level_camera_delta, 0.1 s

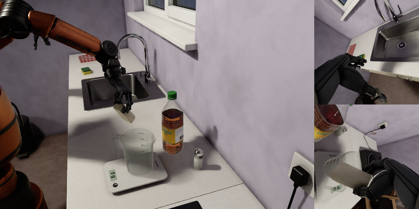R -149 426 799, -19 96 -22, 74 -1 -67, 39, tips 13 12 105, 21 64 105, 4 64 105, -8 36 47. L -642 311 1343, 0 100 0, -37 0 -93, 81, tips 13 10 103, 18 -89 104, 3 -89 105, -11 -90 102. Camera 681, -2 46 89, 100 4 0

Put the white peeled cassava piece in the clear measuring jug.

R519494470496487511485t503541484i498478494m501479492r500500500 L500500500
